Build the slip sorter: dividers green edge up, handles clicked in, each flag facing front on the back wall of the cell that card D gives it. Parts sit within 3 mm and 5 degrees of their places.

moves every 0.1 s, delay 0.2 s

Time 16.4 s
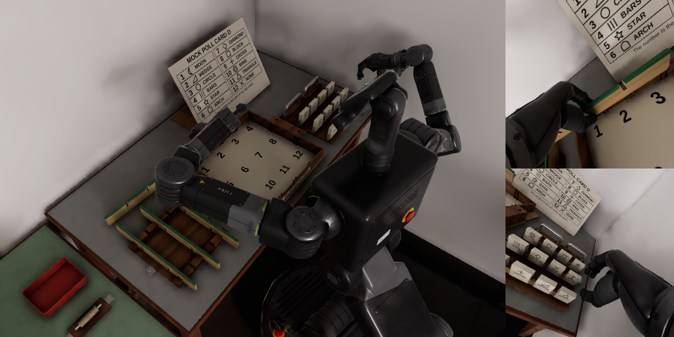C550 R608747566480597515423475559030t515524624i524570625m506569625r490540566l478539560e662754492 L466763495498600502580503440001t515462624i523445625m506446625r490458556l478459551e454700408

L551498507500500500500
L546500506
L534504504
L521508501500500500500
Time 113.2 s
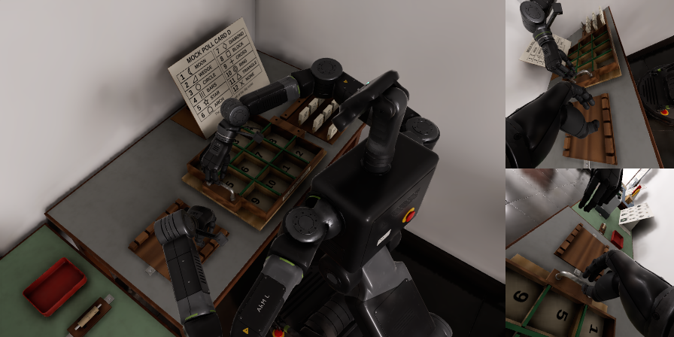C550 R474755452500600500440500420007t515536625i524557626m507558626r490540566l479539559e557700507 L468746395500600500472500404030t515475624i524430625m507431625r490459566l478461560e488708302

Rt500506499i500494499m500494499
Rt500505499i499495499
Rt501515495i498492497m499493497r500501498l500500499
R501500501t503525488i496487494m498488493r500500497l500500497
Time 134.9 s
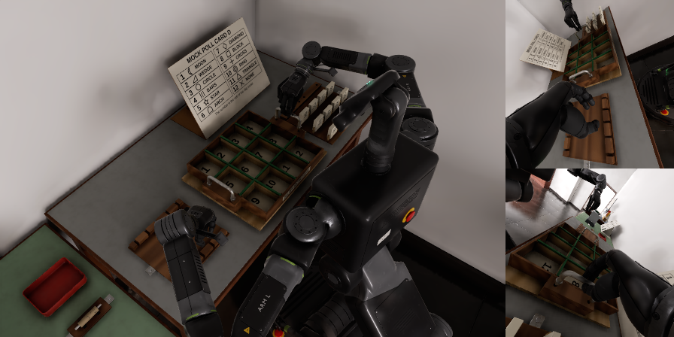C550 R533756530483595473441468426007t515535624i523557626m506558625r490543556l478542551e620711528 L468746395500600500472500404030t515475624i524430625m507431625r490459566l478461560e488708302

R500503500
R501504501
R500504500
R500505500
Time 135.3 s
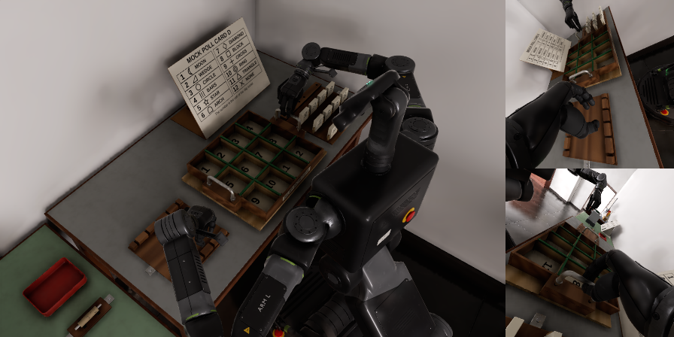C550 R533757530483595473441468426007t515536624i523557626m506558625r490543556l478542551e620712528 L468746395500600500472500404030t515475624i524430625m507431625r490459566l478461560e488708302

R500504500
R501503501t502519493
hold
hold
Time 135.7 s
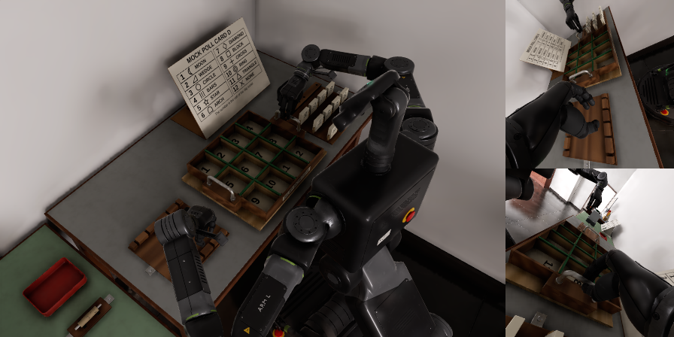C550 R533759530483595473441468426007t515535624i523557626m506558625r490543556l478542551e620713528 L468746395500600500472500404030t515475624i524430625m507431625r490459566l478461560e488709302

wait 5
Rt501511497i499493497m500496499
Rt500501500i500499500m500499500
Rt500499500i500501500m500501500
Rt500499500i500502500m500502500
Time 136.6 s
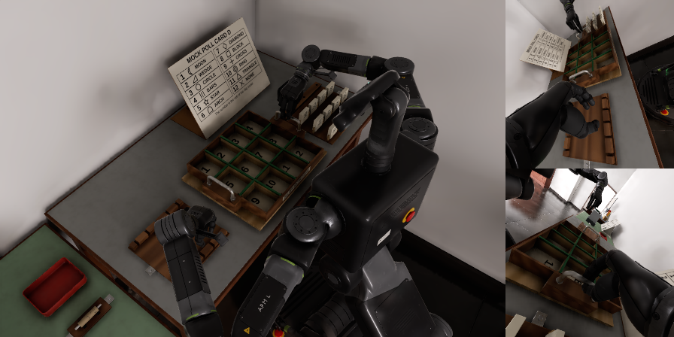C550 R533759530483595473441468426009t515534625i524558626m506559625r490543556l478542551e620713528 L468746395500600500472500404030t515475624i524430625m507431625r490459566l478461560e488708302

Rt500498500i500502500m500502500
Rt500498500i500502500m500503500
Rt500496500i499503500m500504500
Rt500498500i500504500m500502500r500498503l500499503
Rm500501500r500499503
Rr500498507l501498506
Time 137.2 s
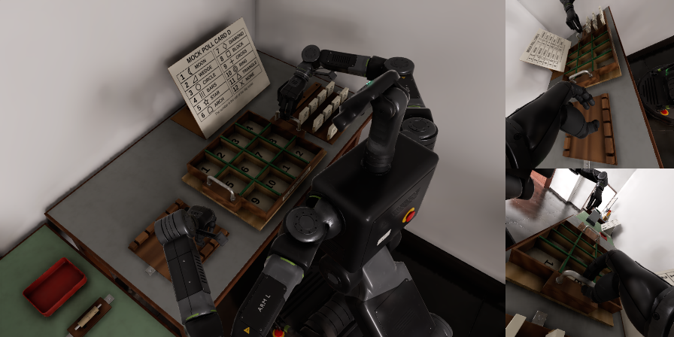C550 R533759530483595473441468426017t515530625i523562626m507563625r490543557l478541551e620713528 L468746395500600500472500404030t515475624i524430625m507431625r490459566l478461560e488709302

R500498500502500499500l500499504
R500495499507500496500r500500504l500500503
R499492498512499492500r500500502l500500502e499481501
R499490497515499490500r500500502e495476502
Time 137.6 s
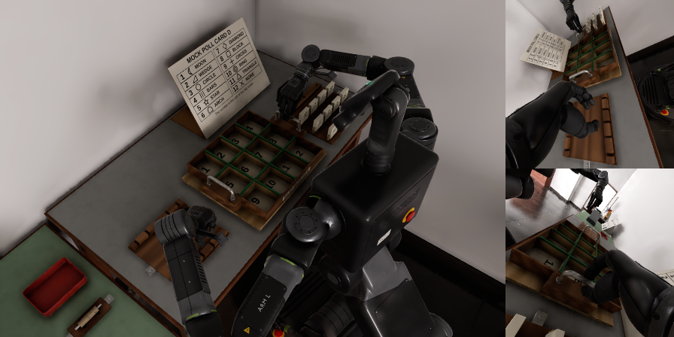C550 R533759530485596476441472425018t515530625i524564626m507563625r490541563l478540557e620712528 L468746395500600500472500404030t515475624i524430625m507431625r490459566l478461560e488709302

R498490497515499490500
R499492497513500492500l501500501
R499494498509500494500r500499501
R500496500505500497500
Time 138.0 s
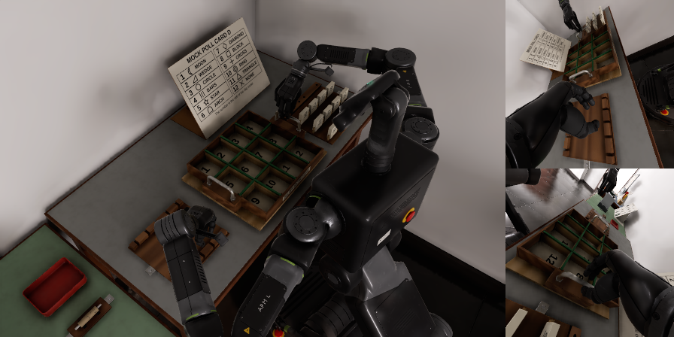C550 R533756529498600497439497421018t515530625i524564626m507563625r490541565l479540559e618704529 L468746395500600500472500404030t515475624i524430625m507431625r490459566l478461560e488708302

Rl500499501
hold
R500500500t500506500i500493500m500495500
hold
Rt500506500i500493500m500495500
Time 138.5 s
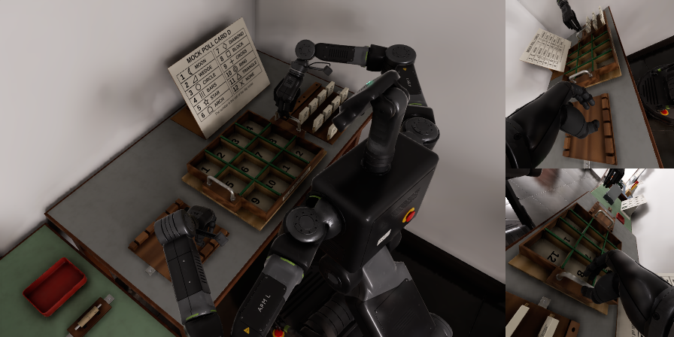C550 R533755529500600500439500421016t515531625i524563626m507562625r490540566l479539560e618702529 L468746395500600500472500404030t515475624i524430625m507431625r490459566l478461560e488708302

Rt500506500i500493500m500495500
R501499500t500506500i500493500m500495500
Rt500506500m500494500
Rt500505498i499495498m500498499
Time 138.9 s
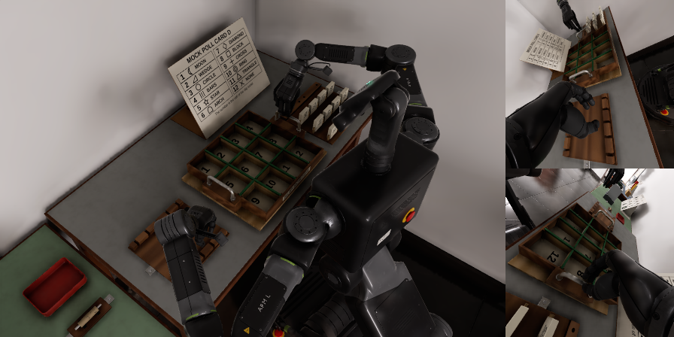C550 R533755529500600500439500420000t515539625i524554627m507555626r490540566l479539560e618702529 L468746395500600500472500404030t515475624i524430625m507431625r490459566l478461560e488708302

R500500500t501514495i498493497m499494497r500501498l500501498
R500501500t502516494i498494497m499494497r500500497l501500497
R500502500t502510497i499498499m500496499r500500497l501501497
R501503501t502505499i500501500m500499500r500500497l501501497
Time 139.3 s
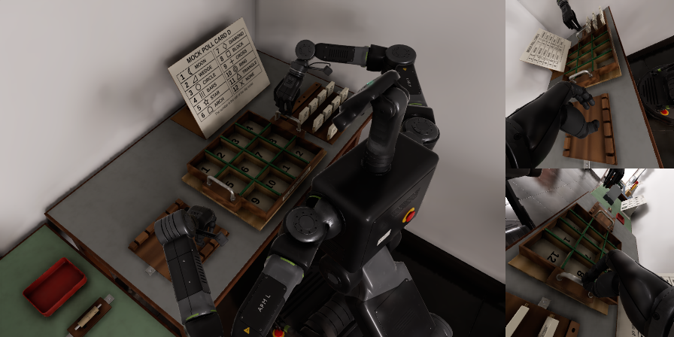C550 R533755529500600500439500420000t513543624i523548625m506551624r490540564l479539558e618702529 L468746395500600500472500404030t515475624i524430625m507431625r490459566l478461560e488708302

R501504501t502504499m500500499r500500497l500500498
R501505501t501504499i501501500m500500499r500501498l500500499
R501506500t502509497i500497499m500498499
R501507500r500501501l500500501
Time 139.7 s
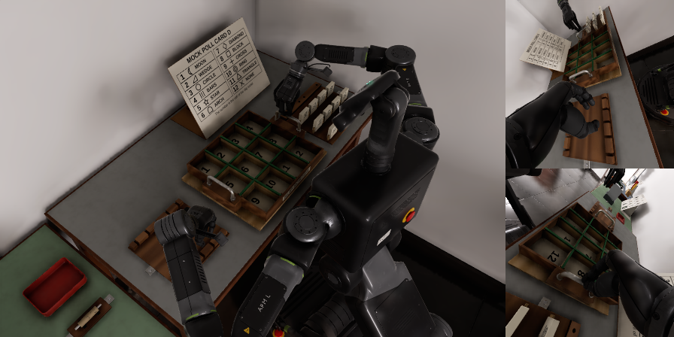C550 R533756529500600500439500420000t513541625i523548625m506552624r490540561l479540555e618703529 L468746395500600500472500404030t515475624i524430625m507431625r490459566l478461560e488708302

R501509501
R501510501
hold
hold
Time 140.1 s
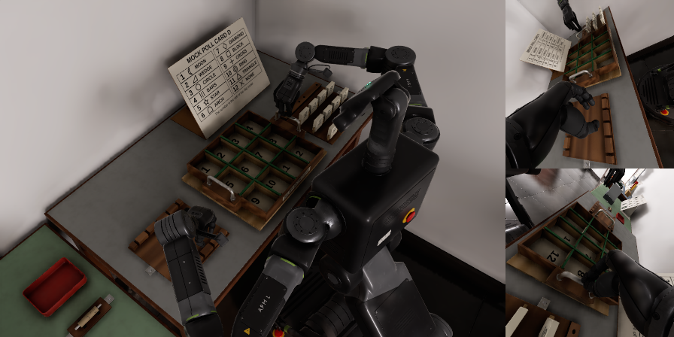C550 R533757529499600500439499421000t514541625i523547625m506551624r490541562l479540556e618703529 L468746395500600500472500404030t515475624i524430625m507431625r490459566l478461560e488708302

hold
R501503502
R501498502
R501496502t502504498i500502500m500502500r500499501l500500501
R501495501t502495500i501509502m500507501r500500502l500500502
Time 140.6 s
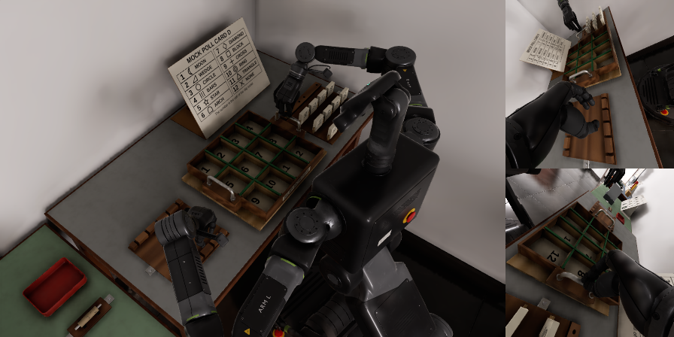C550 R533757529500600500439500420000t514542625i523547625m506551624r490541562l479540556e618703529 L468746395500600500472500404030t515475624i524430625m507431625r490459566l478461560e488708302

Rt501489500i501515501m500511501
Rt501489500m500510501r500500502l500500502
R500500500i499505498r500500502
R500502501t500497500i500505499
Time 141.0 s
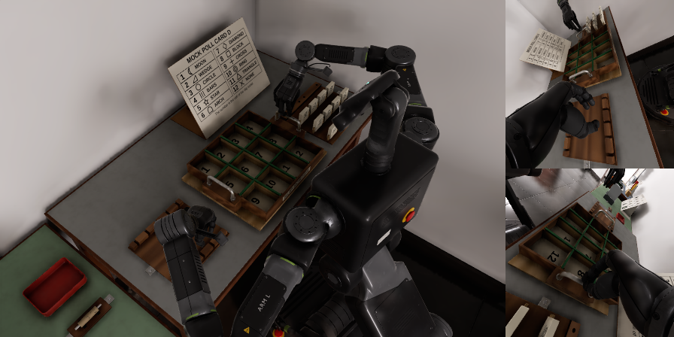C550 R533755529500600500439500420012t515533624i524559626m506561625r490541564l478540558e618703529 L468746395500600500472500404030t515475624i524430625m507431625r490459566l478461560e488708302

R500506501r500499501l501500501
R501508501
R501509500
R501508500
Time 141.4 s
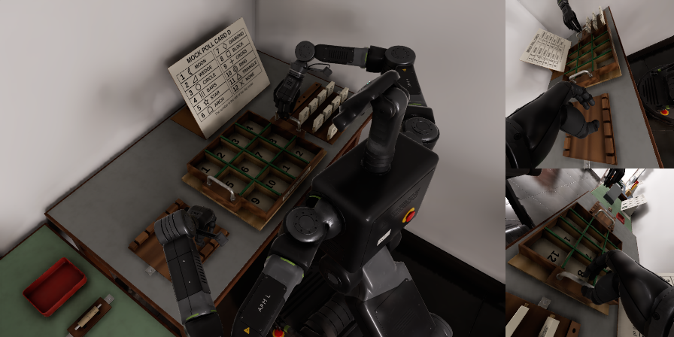C550 R533757529500600500439500420018t515530624i524563625m506564625r490540566l479539559e618704529 L468746395500600500472500404030t515475624i524430625m507431625r490459566l478461560e488708302

hold
hold
hold
Rt500505500i500496500m500495500
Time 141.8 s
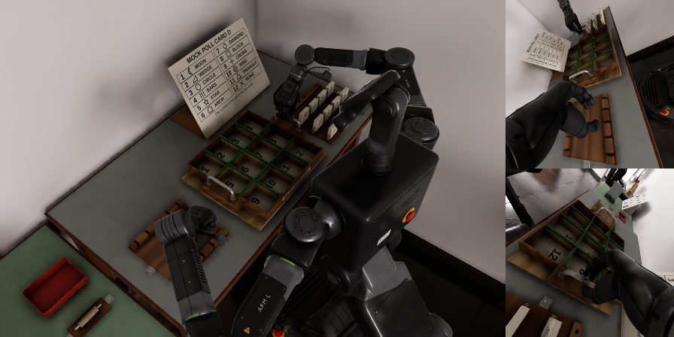C550 R533760529500600500439500420018t515530624i524563625m506564625r490540566l479539560e618705529 L468746395500600500472500404030t515475624i524430625m507431625r490459566l478461560e488708302

hold
Rt500505500i500495500m500495500
Rt500501500i500495500m500495500
Rt500499500i500495500m500499500
Rt500503499i499499500m500498499
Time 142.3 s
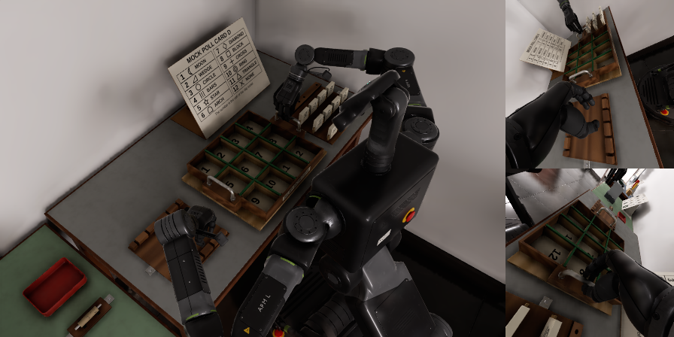C550 R533760529500600500439500420010t515534625i524559625m506559626r490540566l479539560e618705529 L468746395500600500472500404030t515475624i524430625m507431625r490459566l478461560e488708302

Rt501510498i499498499m500497498r500501499l500500499
Rt501515495i498496497m499494497r500500497l500500497
Rt502516495i499494497m499493497
R500497500i499493498m499492497r500500497
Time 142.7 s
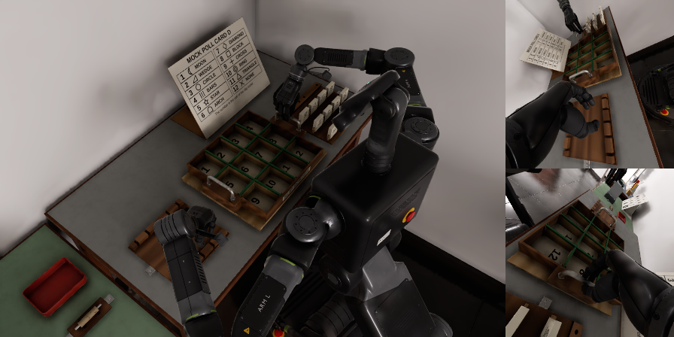C550 R533760529500600500439500420008t515535624i524558625m506558625r490540565l479540558e618705529 L468746395500600500472500404030t515475624i524430625m507431625r490459566l478461560e488708302

R500496500r500500497l501501498e500495500
Rl501501498
Rt501514495r500500497l500500498
Rm500492496l500500498
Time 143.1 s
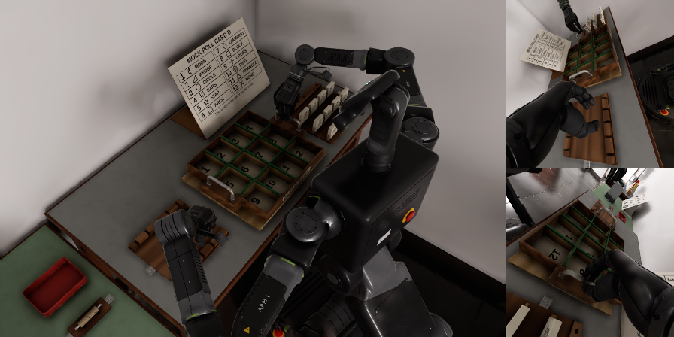C550 R533759529500600500439500420007t515536624i524558626m506558626r491540561l479540556e618704529 L468746395500600500472500404030t515475624i524430625m507431625r490459566l478461560e488709302

Rr499500497l500500498
hold
Rr500501498l500501498
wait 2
R501499500r499501499l500501499
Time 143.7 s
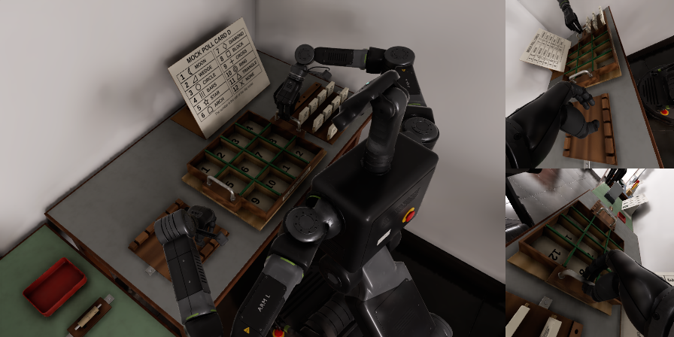C550 R533759529500600500439500420007t515535624i524558626m506558626r490541556l478542551e618704529 L468746395500600500472500404030t515475624i524430625m507431625r490459566l478461560e488709302

hold
hold
Rr500502499
hold
R501499500
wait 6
Rt501511497i499494498m500494497
Rt500504499i500498499m500498499
Rt500499500i500501500m500501500
Rt500499500
Rt500498500i500502500m500502500
Rt500498500i500502500m500502500
Rt500496500i500505500m500505500r500499501l500500501
Rt500496500i500505500m500505500r500498504l501498503
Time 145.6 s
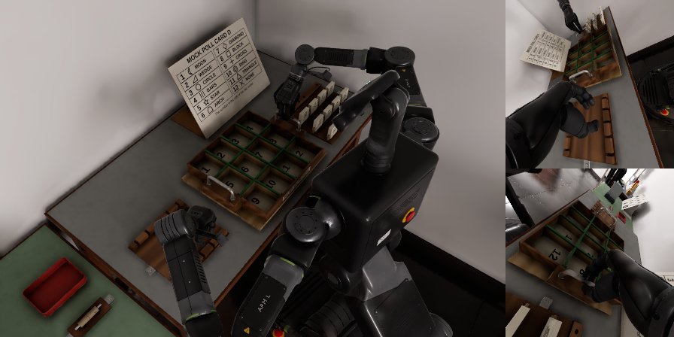C550 R533759529500600500439500420013t515533625i524560626m507560626r490543556l478542551e618704529 L468746395500600500472500404030t515475624i524430625m507431625r490459566l478461560e488709302

Rl501497504
Rr500499507l500499503
Rr500499505l500499502
Rr500500504l500500502
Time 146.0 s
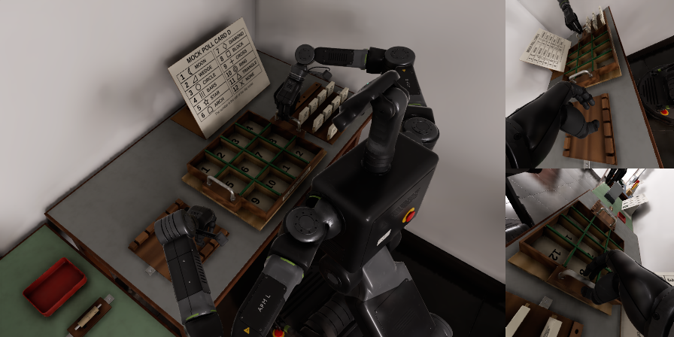C550 R533759529500600500439500420021t514529625i524565626m507565626r490541562l478540555e618704529 L468746395500600500472500404030t515475624i524430625m507431625r490459566l478461560e488709302

R500499500t501499500i499501500m500501500r500500502
R500489501t501497500i499503500m500503500r500500502l500500502
R502477502t500499500i500501500m500501500
R510472508500503500500t500497500i500502500m500502500l500500502
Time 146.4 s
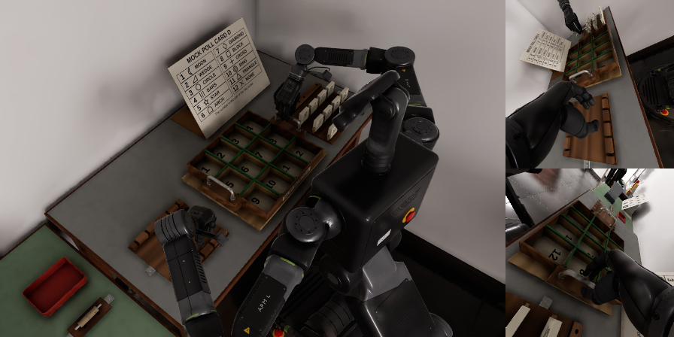C550 R533758529500600500439500420023t515528625i523566626m507566626r490540565l478540557e618704529 L468746395500600500472500404030t515475624i524430625m507431625r490459566l478461560e488709302

R518476514500506500500r500500501
R522484517500512500500
R521491517500517500500l501500501
R521496517500520500500e529495494
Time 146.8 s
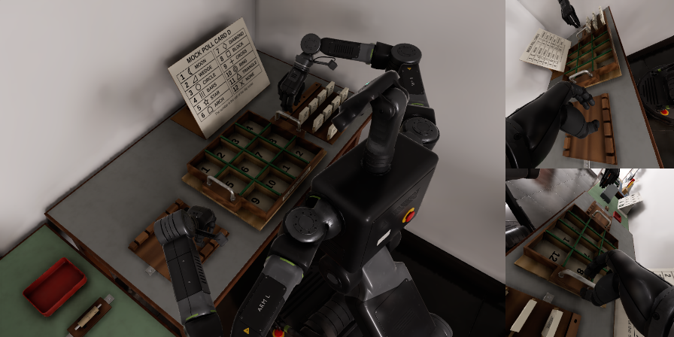C550 R538749534500600500433500426028t515525625i524568626m507568626r490540566l478540559e624701528 L468746395500600500472500404030t515475624i524430625m507431625r490459566l478461560e488709302

R523497518500520500500
R525498519500521500500
R527500521500521500500
R527500522500521500500
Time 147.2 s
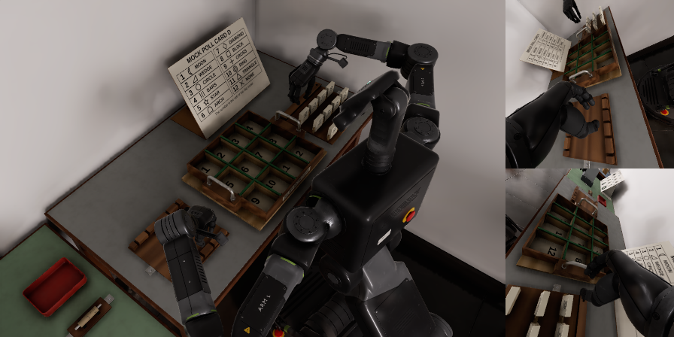C550 R547748541500600500415500447028t515525625i523568626m507568626r490540566l479539559e636700525 L468746395500600500472500404030t515475624i524430625m507431625r490459566l478461560e488708302

R528499523500520500500
R527499522500520500500
R528499522500520500500
R527499522500520500500
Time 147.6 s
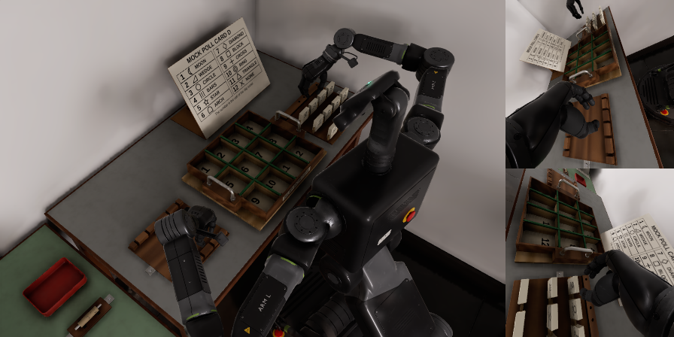C550 R558748550500600500404500473028t515525625i523568626m507568626r490540566l479539559e647701521 L468746395500600500472500404030t515475624i524430625m507431625r490459566l478461560e488708302

R528500522500521500500
R527500522500521500500
R527500522500520500500
R527499522501520500500
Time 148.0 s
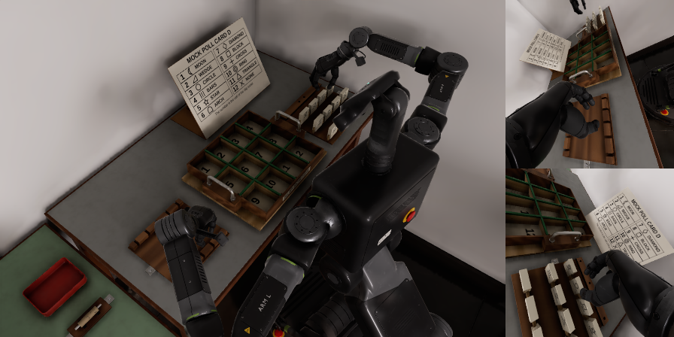C550 R571748559500600499400500505028t515525625i523568626m507568626r490540566l479539559e656702516 L468746395500600500472500404030t515475624i524430625m507431625r490459566l478461560e488708302

R527500522501520500500
R526501521500520500500
R524503520500520499500
R522505519500521499500
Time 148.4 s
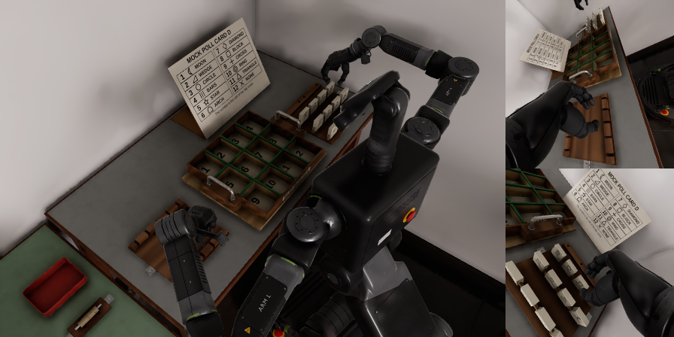C550 R581748568499600500405499532028t515525625i523568626m507568626r490540566l479539559e662703512 L468746395500600500472500404030t515475624i524430625m507431625r490459566l478461560e488708302

R519508517500520500500
R519513515500518500500
R517518514501514500500
R515526512501509499500
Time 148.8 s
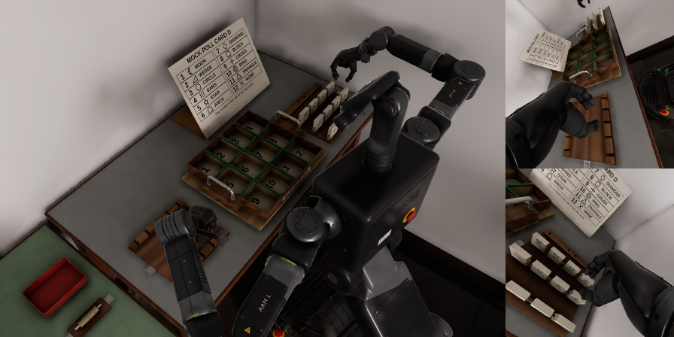C550 R588751574499600500416500554028t515525625i523568626m507568626r490540566l479539559e666704509 L468746395500600500472500404030t515475624i524430625m507431625r490459566l478461560e488708302

R512532510
R507531506
R502523504500500500500
R500513501
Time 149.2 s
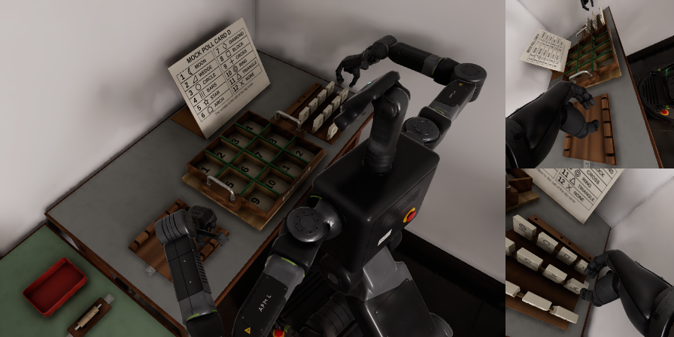C550 R594762578500600500420500560028t515525625i523568626m507568626r490540566l479539559e666705509 L469746395500600500472500404030t515475624i524430625m507431625r490459566l478461560e488708302

hold
hold
R499499500
hold
